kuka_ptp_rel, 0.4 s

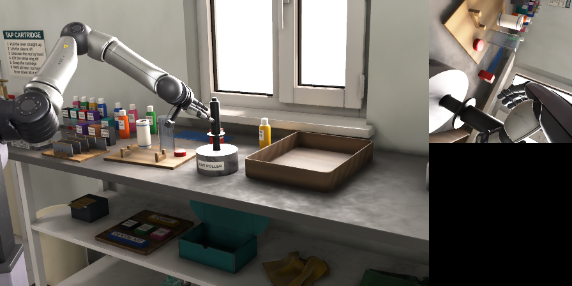R joints 131 13 -80 115 -55 70 -3, 316 -596 168, 21 -78 -59, 96 27 -2, 62, tips 13 1 105, 18 76 105, 3 77 106, -11 77 103. Torso joints 729. Base. Camera -1156 -516 509, 96 -7 -28, -8 -100 -4

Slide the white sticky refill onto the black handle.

PTP_REL {A1 -0.24, A2 -9.09, A3 4.96, A4 -0.10, A5 -6.56, A6 -0.75, A7 6.91}
